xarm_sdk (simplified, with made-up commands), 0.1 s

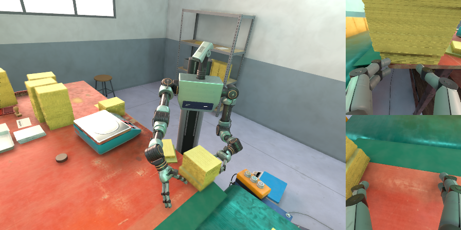R 773 -135 805, 34 55 -76, 85 -52 0, 126, tips 0 -82 141, 12 81 142, -12 82 142. L 575 69 804, 65 -72 -24, -74 -67 0, 54, tips 0 36 146, 12 -35 147, -12 -35 147. Camera 1373 -211 1591, -87 2 -50, -2 100 9
right.set_servo_cartesian([773.1, -135.1, 805.0, -179.6, -40.4, 58.1])
right.set_gripper_position(850)
right.move_thumb(0.0, -82.5, 141.3)
right.move_index(11.5, 81.2, 142.3)
right.move_middle(-11.5, 81.7, 142.2)
left.set_servo_cartesian([574.6, 68.6, 804.3, 179.4, -76.1, -47.5])
left.set_gripper_position(362)
left.move_thumb(0.0, 35.9, 145.5)
left.move_index(11.5, -34.9, 146.6)
left.move_middle(-11.5, -34.9, 146.6)

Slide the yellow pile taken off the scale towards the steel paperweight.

right.set_servo_cartesian([773.2, -133.5, 802.5, -179.6, -40.1, 58.1])
right.move_thumb(0.0, -82.4, 141.4)
right.move_index(11.5, 81.8, 142.7)
right.move_middle(-11.5, 81.6, 141.9)
left.set_servo_cartesian([575.4, 68.2, 802.7, 179.3, -76.1, -46.9])
left.set_gripper_position(365)
left.move_thumb(0.0, 36.2, 145.5)
left.move_index(11.5, -35.5, 146.6)
left.move_middle(-11.5, -35.1, 146.6)
